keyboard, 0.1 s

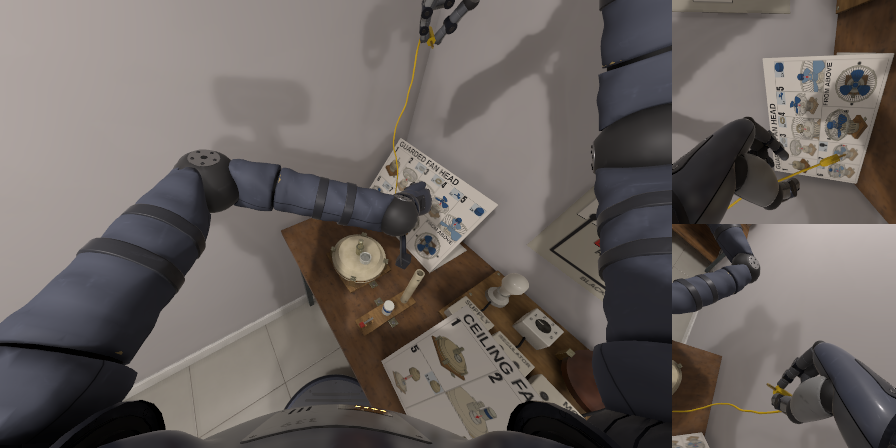R 157 78 464, -11 92 37, -99 -10 -7, 0, tips 15 37 125, 16 59 125, 6 45 63, -11 43 56, -22 42 51. L 176 427 433, -18 61 77, -97 0 -23, 14, tips 15 -26 124, 15 -68 126, 6 -43 74, -10 -40 66, -21 -39 60. Base. Head 0 50. Camera 713, 0 77 64, 100 0 0

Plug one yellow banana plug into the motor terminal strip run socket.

-
